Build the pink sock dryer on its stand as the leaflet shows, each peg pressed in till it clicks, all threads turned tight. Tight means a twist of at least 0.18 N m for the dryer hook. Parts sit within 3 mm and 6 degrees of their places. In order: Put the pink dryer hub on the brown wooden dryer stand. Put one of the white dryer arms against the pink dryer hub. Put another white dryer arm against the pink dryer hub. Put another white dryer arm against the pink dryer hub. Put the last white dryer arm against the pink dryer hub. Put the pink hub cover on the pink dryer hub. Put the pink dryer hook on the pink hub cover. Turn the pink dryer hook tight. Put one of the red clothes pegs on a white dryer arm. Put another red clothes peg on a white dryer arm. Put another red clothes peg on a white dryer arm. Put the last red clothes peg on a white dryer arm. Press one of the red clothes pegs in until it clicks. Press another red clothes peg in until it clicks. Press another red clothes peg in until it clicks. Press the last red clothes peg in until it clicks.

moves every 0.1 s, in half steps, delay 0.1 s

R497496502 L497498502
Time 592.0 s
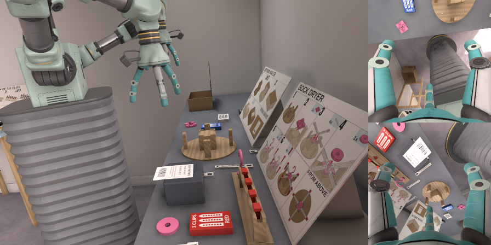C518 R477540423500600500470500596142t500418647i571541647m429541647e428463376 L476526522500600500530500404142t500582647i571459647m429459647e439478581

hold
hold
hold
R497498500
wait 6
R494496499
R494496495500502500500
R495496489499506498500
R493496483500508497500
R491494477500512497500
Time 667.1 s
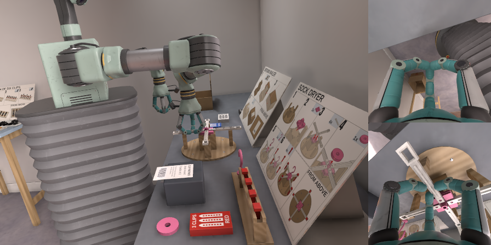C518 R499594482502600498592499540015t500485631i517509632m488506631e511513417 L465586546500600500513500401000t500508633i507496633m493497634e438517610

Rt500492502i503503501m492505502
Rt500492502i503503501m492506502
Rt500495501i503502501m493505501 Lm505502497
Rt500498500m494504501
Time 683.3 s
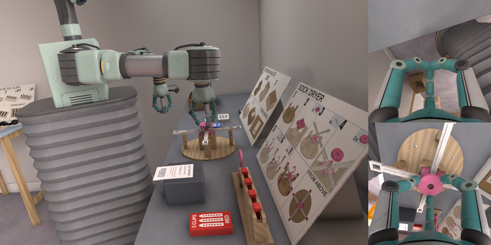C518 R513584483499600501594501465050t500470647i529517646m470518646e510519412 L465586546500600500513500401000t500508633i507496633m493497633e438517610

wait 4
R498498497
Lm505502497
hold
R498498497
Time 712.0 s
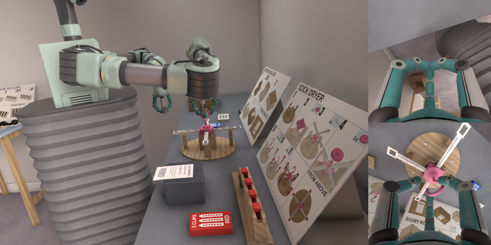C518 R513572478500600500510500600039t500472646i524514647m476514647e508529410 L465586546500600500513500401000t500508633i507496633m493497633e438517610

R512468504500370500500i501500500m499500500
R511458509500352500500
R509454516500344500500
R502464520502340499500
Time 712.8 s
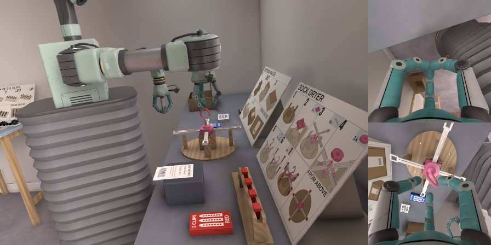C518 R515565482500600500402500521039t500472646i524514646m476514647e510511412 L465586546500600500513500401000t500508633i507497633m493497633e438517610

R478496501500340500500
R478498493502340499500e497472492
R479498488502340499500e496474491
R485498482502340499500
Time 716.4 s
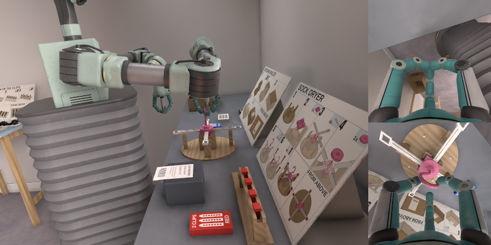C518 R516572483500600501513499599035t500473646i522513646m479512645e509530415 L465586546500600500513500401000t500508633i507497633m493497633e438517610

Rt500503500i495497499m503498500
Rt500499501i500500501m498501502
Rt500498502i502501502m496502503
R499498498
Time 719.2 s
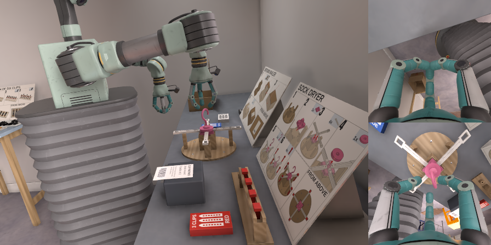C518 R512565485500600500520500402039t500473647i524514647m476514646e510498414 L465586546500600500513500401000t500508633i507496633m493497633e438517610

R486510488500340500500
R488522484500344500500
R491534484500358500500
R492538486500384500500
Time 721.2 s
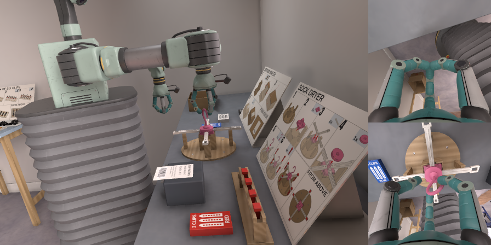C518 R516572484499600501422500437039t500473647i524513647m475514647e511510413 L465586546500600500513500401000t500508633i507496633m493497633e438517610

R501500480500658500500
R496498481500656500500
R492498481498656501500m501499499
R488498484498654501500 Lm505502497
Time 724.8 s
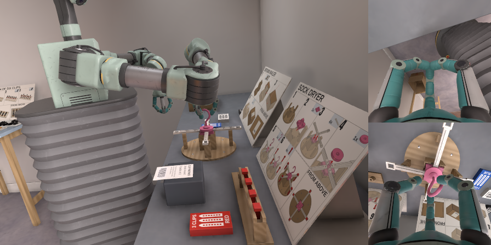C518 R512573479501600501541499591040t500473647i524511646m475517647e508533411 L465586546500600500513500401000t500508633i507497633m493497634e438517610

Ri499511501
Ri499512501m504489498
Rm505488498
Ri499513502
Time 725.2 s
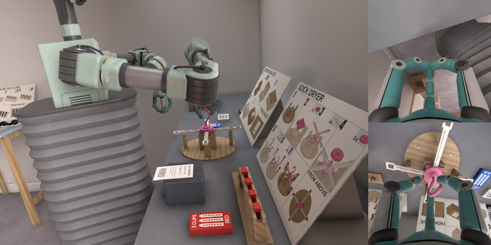C518 R512573479501600501541499591040t500473647i524511646m475516647e508533411 L465586546500600500513500401000t500508633i507497633m493497634e438517610

hold
Ri499513501m505488497
R499506498498500501500t500496500i502515501m502490498
R500506497498490501500i503516501
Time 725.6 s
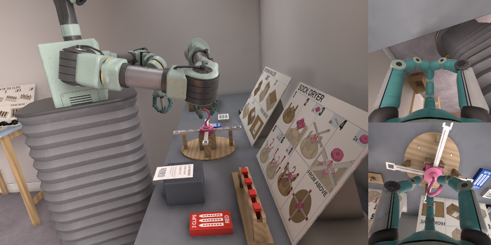C518 R512572479501600501541499591040t500472647i524512646m475516647e508533411 L465586546500600500513500401000t500508633i507497633m493497634e438517610

R500504497498476501500i503516501m501490498
R502504496498460501500i504516501
R503504498498450501500i503515501m500491498
R505504497498450501500
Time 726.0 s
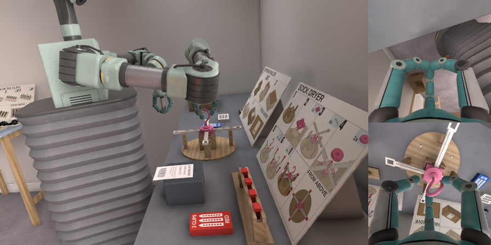C518 R512573479500600501528499596049t500469647i528525647m474512646e508532411 L465586546500600500513500401000t500508633i507497633m493497634e438517610

R504502495500454500500i500497500m500496499
R501498494500468500500i499490500m499497500
Ri499489499m498498500
Ri499491499m499502501
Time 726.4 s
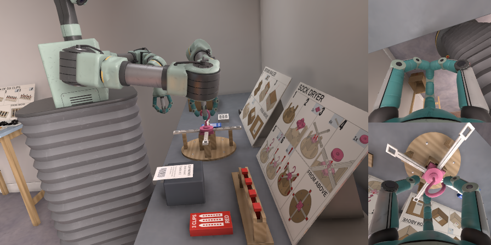C518 R513574478500600500506500600048t500469647i529522648m473508645e508530410 L465586546500600500513500401000t500508633i507497633m493497634e438517610

Rm500504501
Rm500507501
Rm500506501
Rm500505501
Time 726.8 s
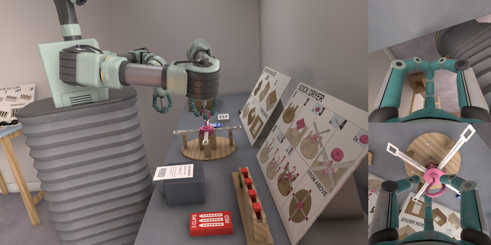C518 R513573478500600500504500600046t500469647i528516647m473512646e508529410 L465586546500600500513500401000t500508633i507497633m493497634e438517610

hold
R497494500
R497474500
R497454500
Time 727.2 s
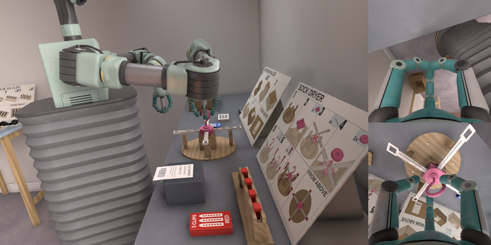C518 R513573478500600500504500600047t500469647i528516647m473516647e508529410 L465586546500600500513500401000t500508633i507497633m493497634e438517610

R499442498
R500446493
R505464469e498466470
R512484438
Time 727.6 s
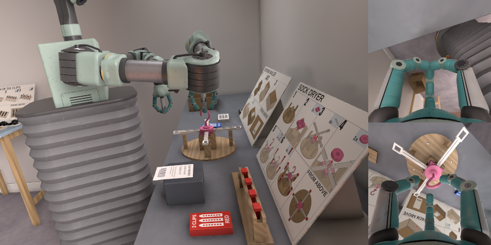C518 R513566478500600500504500600047t500469647i528516647m473516647e509525410 L465586546500600500513500401000t500508633i507497633m493497634e438517610

R521508397
R529526367
R531540346
R535548338
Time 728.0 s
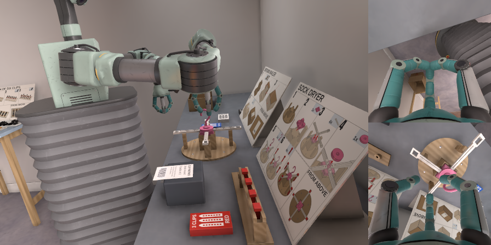C518 R517567463500600500504500600047t500469647i528516647m473516647e506522398 L465586546500600500513500401000t500508633i507497633m493497634e438517610

R534554337
R534558339
R530558352
R527554371
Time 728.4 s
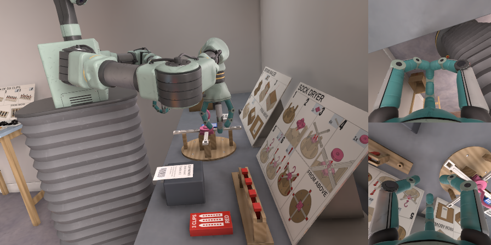C518 R522576438500600501504499600047t500469647i528516647m473516647e494525377 L465586546500600500513500401000t500508633i507497633m493497634e438517610

R520550400
R514544429
R507530458
R502516479
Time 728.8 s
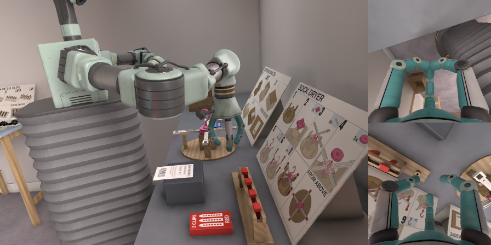C518 R526584422500600501504499600047t500469647i528516647m473516647e485526366 L465586545500600500513500401000t500508633i507497633m493497634e438517610

hold
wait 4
R497496502
R498496504
hold
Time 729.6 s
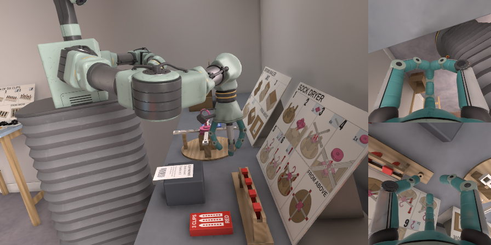C518 R526585420500600500504500600047t500469647i528516647m473516647e484527364 L465586546500600500513500401000t500508633i507497633m493497634e438517610

hold
hold
Rt500499500m499500500
Rt500492502i506504502m493504502
Rt500477504i520512504m479512504
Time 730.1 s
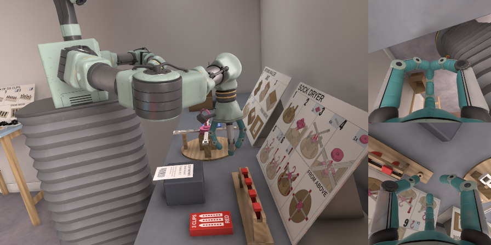C518 R526585421500600500504500600048t500468647i528516647m472516647e484527364 L465586546500600500513500401000t500508633i507497633m493497634e438517610

Rt500462502i534520502m466520502
Rt500463499i536521498m464521498
Rt500471496m475514496
Rt500485496m488507496
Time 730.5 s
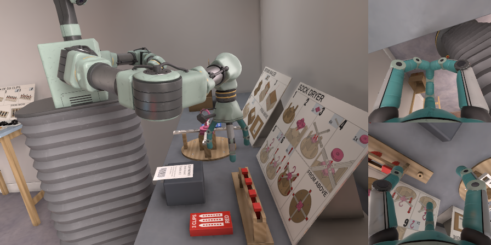C518 R526585421500600500504500600130t500428649i563537649m436537650e484527364 L465586546500600500513500401000t500508633i507497633m493497634e438517610

Rt500494498m496502498
hold
Rt500506500i497498499m503498499
R498496494500496500500t500513500i490494500m510494500
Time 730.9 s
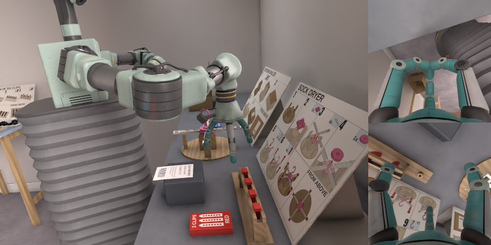C518 R526585421500600500504500600142t500418647i570541647m430541647e484527364 L465586546500600500513500401000t500508633i507497633m493497634e438517610

R499496488500492500500t500512500
R503496483500490500500t500509499i491495499m509495499
R503496480500490500500t500506499i491495499m509495499
R504494478500488500500t500505500i491495500m509495500
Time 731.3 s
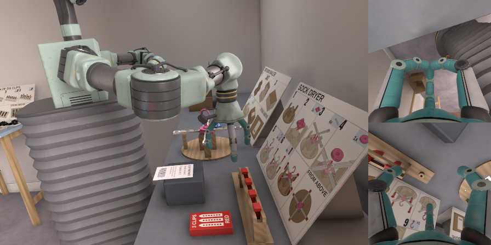C518 R527585419500600500500500600119t500433647i558534647m442534647e483526364 L465586546500600500513500401000t500508633i507497633m493497634e438517610

R504494475500486500500t500505500i490494500m511494500
R505494472500484500500t500506500i489494500m511494500
R506496471500482500500t500508500i490494500m510494500
R507496468500482500500t500508500i490494499m510494498
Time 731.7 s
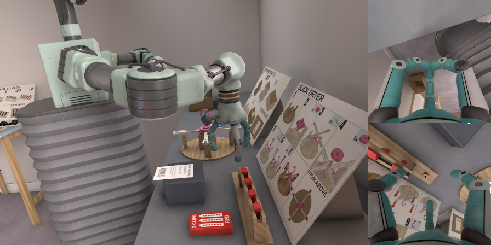C518 R528585415500600500493500600095t500440646i546527647m454527646e482525362 L465586546500600500513500401000t500508633i507497633m493497634e438517610

R507496465500480500500t500508500i490494495m510494495
R506496464500478500500t500508500i490494491m510494491
R508496463499478498500t500509500i488493487m512493488
R508496463499478498500t500512495i490494490m510494491
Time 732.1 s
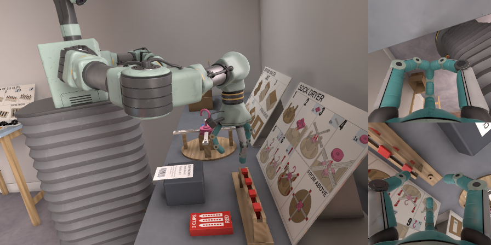C518 R529585410499600500482499598068t500450647i533519640m467519640e480524360 L465586545500600500513500401000t500508633i507497633m493497634e438517610

R509496464499480498500t500512492i492495495m508495495
R507496465500480500500t500511489i497498499m503498499
R507498468500482500500t500512491i497499500m503498500
R505498469500482500500t500510494m502499500
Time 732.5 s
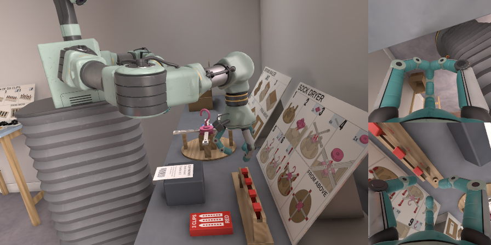C518 R531585404500600500471500596044t500465637i524514633m476514633e478523358 L465586545500600500513500401000t500508633i507497633m493497634e438517610

R506498474502484499500t500507499i497498499m503498499
R504500475502484499500i488493493m512493493
R504500478499486498500t500496501i500499500m500500499
R503502480499488498500t500500498i503502501m497502501
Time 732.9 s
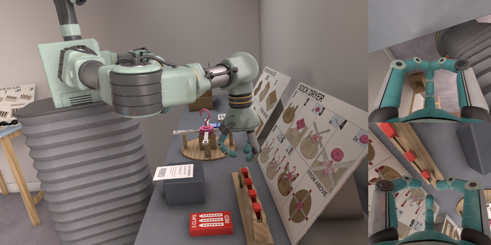C518 R532585400500600501463499593028t500473634i517510630m483510630e476522357 L465586545500600500513500401000t500508633i507497633m493497634e438517610

R503502483499490498500t500501498
R502504486500492500500
R502506489500494500500
R500506493500494500500
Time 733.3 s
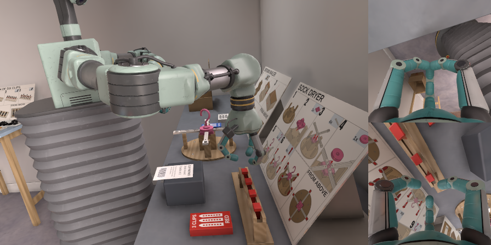C518 R533586397500600500458500591036t500473633i522513632m478513632e475522356 L465586545500600500513500401000t500508633i507497633m493497634e438517610

R499504496
R498502497
R497500500
hold
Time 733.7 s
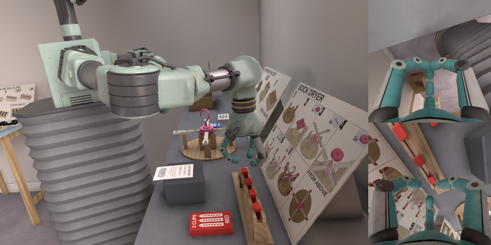C518 R533587396500600500456500590036t500474632i523513632m478513632e475522356 L465586545500600500513500401000t500508633i507497633m493497634e438517610

hold
hold
R496514501
R496530501498502501500
R496542501
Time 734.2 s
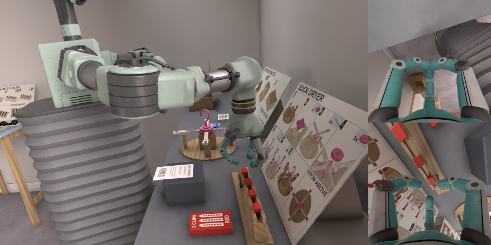C518 R533588396500600500456500590036t500474632i523513632m478513632e475522356 L465586545500600500513500401000t500508633i507497633m493497634e438517610

R496542501
R496530501
hold
hold
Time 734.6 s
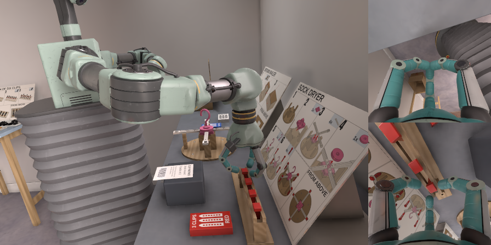C518 R533594396499600500457500590036t500474632i523513632m478513632e475524357 L465586545500600500513500401000t500508633i507497633m493497634e438517610

Rt500505500i497498500m503498500
Rt500506500m504498500
Ri496498500m504498500
Rt500503500i496498500m504498500
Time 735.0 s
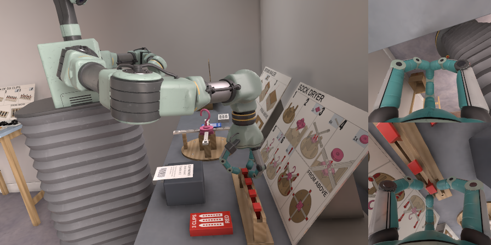C518 R533595396500600500457500590029t500478632i520512632m480511632e475525357 L465586545500600500513500401000t500508633i507497633m493497634e438517610

Rt500503500i496498500m504498500
R498496501i496498500m504498500
Rt500503500i496498500m504498500
Rt500503500i496498500m504498500
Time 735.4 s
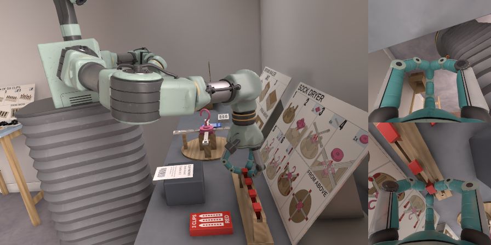C518 R533595396500600500457500590021t500482632i516510632m484509632e475525357 L465586545500600500513500401000t500508633i507497633m493497634e438517610

Rt500504500i501500500m499500500
Rt500500499i498499498m502499498
Rt500502497i495497496m505497496
Ri493496496m507496496
Rt500503498i494497497m506497497
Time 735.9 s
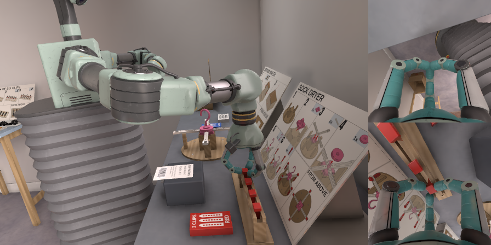C518 R533595396500600500457500590019t500483632i516509632m485509632e475525357 L465586545500600500513500401000t500508633i507497633m493497634e438517610

hold
hold
R498470501
R498444501
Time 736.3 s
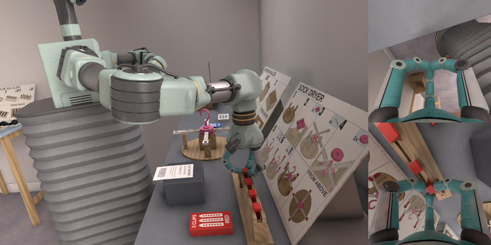C518 R533595396500600500457500590018t500483632i515508632m486508632e475525357 L465586545500600500513500401000t500508633i507497633m493497634e438517610

R498416501
R497406502
R497414502
R497430507500496500500
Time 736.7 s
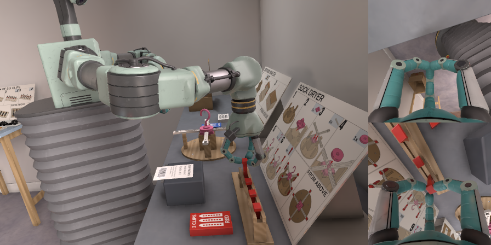C518 R533585396500600500457500590018t500483632i515508632m486508632e475521356 L465586545500600500513500401000t500508633i507497633m493497634e438517610

R501448526500486500500
R504460551500474500500
R509468589500456500500
R514476620500440500500
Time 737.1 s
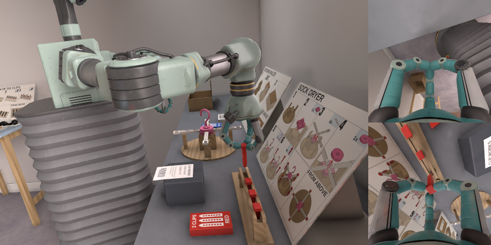C518 R533576399500600500452500588018t500483632i515508632m486508632e477519357 L465586545500600500513500401000t500508633i507497633m493497634e438517610

R518482647500424500500
R520488664499416498500
R520490671499412498500
R521492676500410500500
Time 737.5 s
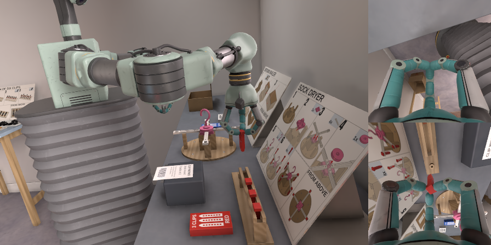C518 R536573419500600500424500565018t500483632i515508632m486508632e488519368 L465586546500600500513500401000t500508633i507497633m493497634e438517610

R521492676500410500500
R521494676500410500500
R520496671500410500500
R520498667499414498500
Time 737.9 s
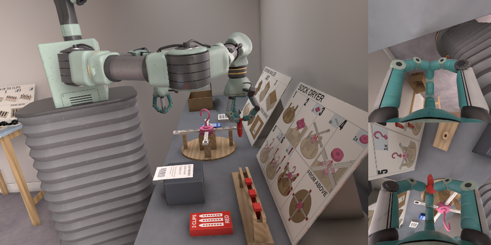C518 R540573446500600499403500522018t500483632i515508632m486508632e502518387 L465586546500600500513500401000t500508633i507497633m493497634e438517610

R517502652500422497500
R514506632502432499500
R511514600502448499500
R508518570502462499500
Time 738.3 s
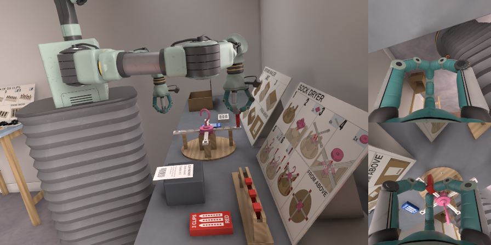C518 R544573470500600499402500479018t500483632i515508632m486508632e510516409 L465586546500600500513500401000t500508633i507497633m493497634e438517610

R503516539
hold
hold
hold
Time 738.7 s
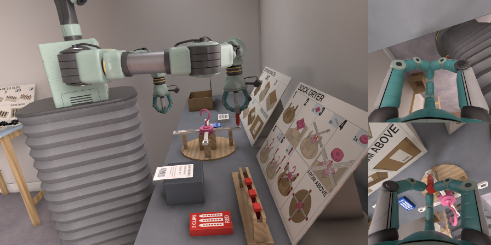C518 R545576479500600499407500463018t500483632i515508632m486508632e511516417 L465586546500600500513500401000t500508633i507497633m493497634e438517610

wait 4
R498498497
hold
hold
hold
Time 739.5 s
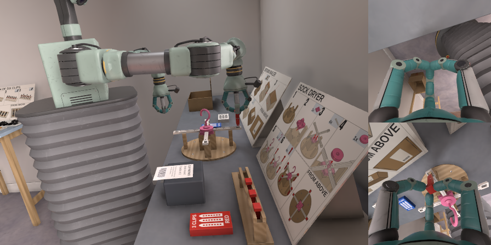C518 R545576479501600500407501463018t500483632i515508632m486508632e511517417 L465586546500600500513500401000t500508633i507497633m493497634e438517610

R499508498498498501500
R499520498500498503500
R499536498
R499548498
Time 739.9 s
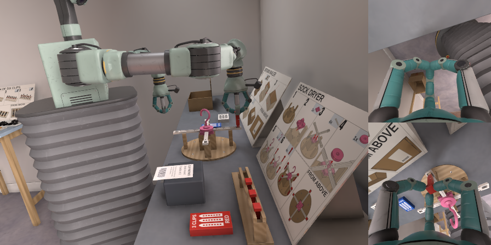C518 R545578479500600499407500462018t500483632i515508632m486508632e511517417 L465586546500600500513500401000t500508633i507497633m493497634e438517610

R498554501
R498556501
R498548501
R498540501 Lm504501497
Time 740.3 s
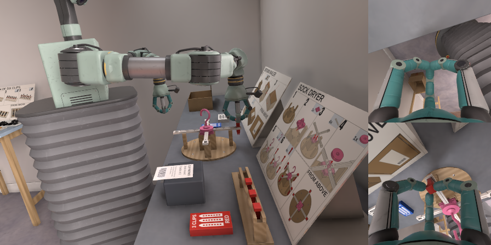C518 R545587479499600499407499462018t500483632i515508632m486508632e511522418 L465586546500600500513500401000t500508633i507497633m493497634e438517610

R497524500
R497512500t500502500i495498498m504499498
Rt500501500i498499500m502500500
Rt500499500i501500500m499500500
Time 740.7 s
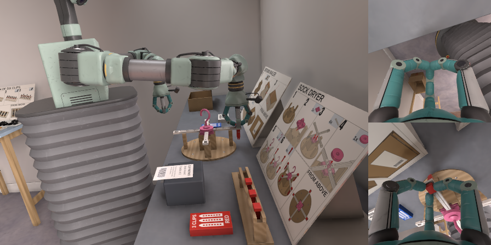C518 R545591480499600499407499462018t500483632i515509632m486508632e510525419 L465586546500600500513500401000t500508633i507496633m493497633e438517610

Rt500498500i502501500m498501500
Rt500496499i503502499m497501499
Ri503502499m497502499
Rt500497500m497502500
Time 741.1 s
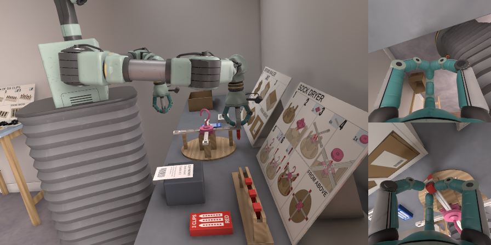C518 R545591480499600499407499462024t500480632i518510632m483509632e510525419 L465586546500600500513500401000t500508633i507496633m493497633e438517610

Ri501501501
Ri501501501m498501501
hold
Lm505501497
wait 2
R499486498
R498476494500498500500
R496466476500496500500
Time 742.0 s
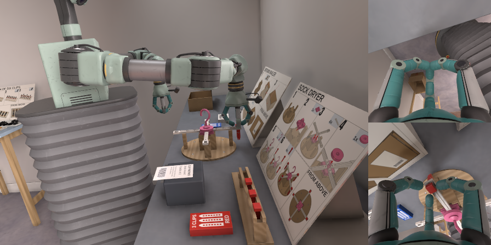C518 R545591480499600499407499462029t500478632i520511632m480511633e510525419 L465586546500600500513500401000t500508633i507496633m493497633e438517610

R491466453500492500500t500496500i503502500m497502500
R486470414500486500500
R482474381500478500500
R478482351500474500500
